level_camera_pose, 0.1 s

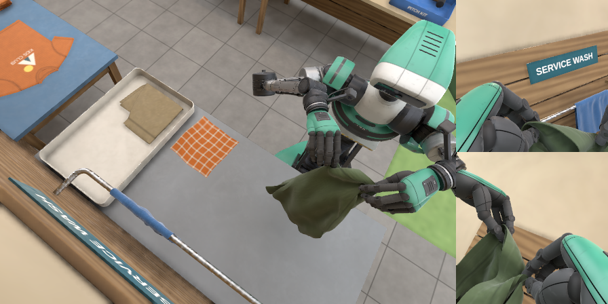R 307 622 257, 12 56 -82, -12 -81 -57, 0, tips 14 50 120, 22 59 126, 4 50 123, -12 49 122, -27 51 109. L 363 580 170, -67 73 9, 62 50 60, 0, tips 13 -47 121, 22 -54 125, 2 -55 125, -12 -48 122, -27 -50 109. Base. Camera 1234, 5 91 41, 100 -6 0
R577656314512556418488419443000t500500500i500500500m500500500r500500500l500500500 L591645293433573509562550560000t500500500i500500500m500500500r500500500l500500500 B500500500

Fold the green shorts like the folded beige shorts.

R577655314t506526484i498475489m500495497 Lt507471482i497521489m502512494r500500499
